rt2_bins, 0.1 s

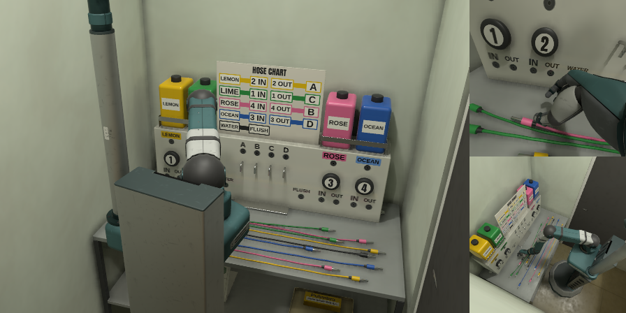R 557 341 72, 8 55 -83, 100 -6 5, 27, tips 15 18 125, 15 76 126, 6 44 74. Base. Camera -812 -524 1072, 80 40 -45, 45 -89 1

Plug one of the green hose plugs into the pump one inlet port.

0 125 146 126 137 128 128 184 128 128 128 128 128 128 128 128 128 128 128 128
